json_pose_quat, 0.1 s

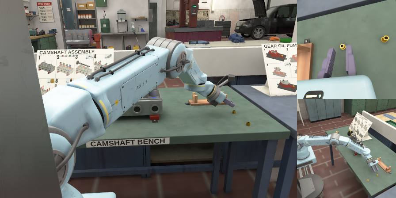R 637 -556 52, 4 -83 -56, -100 -5 -1, 26. Base. Camera -208 -170 395, 94 -4 -34, -5 -100 -2
{"arm": {"position": [0.637, -0.556, 0.052], "rotation": [0.323, 0.636, -0.611, 0.343], "gripper": 0.026}, "base": [0.000, 0.000, 0.000]}

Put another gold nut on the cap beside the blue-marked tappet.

{"arm": {"position": [0.640, -0.561, 0.045], "rotation": [0.322, 0.636, -0.611, 0.344]}}
